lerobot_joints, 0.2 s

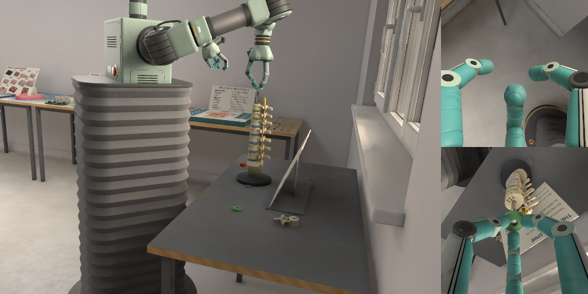R joints 116 26 -107 99 143 -100 131, 485 -110 407, 0 -3 -100, 85 -53 1, 18, tips 0 -16 146, 15 9 146, -15 7 146. L joints 99 60 -81 123 103 -112 -141, 532 324 435, 58 14 -80, 48 -85 20, 43, tips 0 29 138, 34 -20 147, 18 11 95. Torso joints 446. Base. Camera -354 -1343 523, 47 85 -25, 88 -47 5
{"right_j1.pos": 116.3, "right_j2.pos": 26.0, "right_j3.pos": -107.3, "right_j4.pos": 99.1, "right_j5.pos": 142.6, "right_j6.pos": -99.9, "right_j7.pos": 131.1, "right_grip.pos": 13, "right_thumb_x.pos": 0.0, "right_thumb_y.pos": -16.4, "right_thumb_z.pos": 145.8, "right_index_x.pos": 15.3, "right_index_y.pos": 9.3, "right_index_z.pos": 146.0, "right_middle_x.pos": -14.8, "right_middle_y.pos": 7.3, "right_middle_z.pos": 146.4, "left_j1.pos": 98.5, "left_j2.pos": 60.3, "left_j3.pos": -81.1, "left_j4.pos": 122.6, "left_j5.pos": 103.4, "left_j6.pos": -112.3, "left_j7.pos": -140.5, "left_grip.pos": 30, "left_thumb_x.pos": 0.0, "left_thumb_y.pos": 28.7, "left_thumb_z.pos": 138.4, "left_index_x.pos": 34.3, "left_index_y.pos": -19.9, "left_index_z.pos": 146.8, "left_middle_x.pos": 17.6, "left_middle_y.pos": 10.6, "left_middle_z.pos": 95.4, "t1.pos": 446.0, "forward.pos": 0.0, "left.pos": 0.0, "turn_left.pos": 0.0}

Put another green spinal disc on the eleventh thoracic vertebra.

{"right_j1.pos": 115.5, "right_j2.pos": 25.8, "right_j3.pos": -107.3, "right_j4.pos": 99.6, "right_j5.pos": 141.5, "right_j6.pos": -99.1, "right_j7.pos": 131.2, "right_grip.pos": 2, "right_thumb_x.pos": 0.0, "right_thumb_y.pos": -11.7, "right_thumb_z.pos": 144.1, "right_index_x.pos": 9.0, "right_index_y.pos": 5.4, "right_index_z.pos": 143.0, "right_middle_x.pos": -6.6, "right_middle_y.pos": 3.6, "right_middle_z.pos": 142.3, "left_j1.pos": 98.6, "left_j2.pos": 60.2, "left_j3.pos": -81.2, "left_j4.pos": 122.6, "left_j5.pos": 103.4, "left_j6.pos": -112.3, "left_j7.pos": -140.4, "left_grip.pos": 30, "left_thumb_x.pos": 0.0, "left_thumb_y.pos": 28.7, "left_thumb_z.pos": 138.4, "left_index_x.pos": 34.4, "left_index_y.pos": -20.2, "left_index_z.pos": 146.9, "left_middle_x.pos": 17.5, "left_middle_y.pos": 10.6, "left_middle_z.pos": 95.4, "t1.pos": 446.0, "forward.pos": 0.0, "left.pos": 0.0, "turn_left.pos": 0.0}
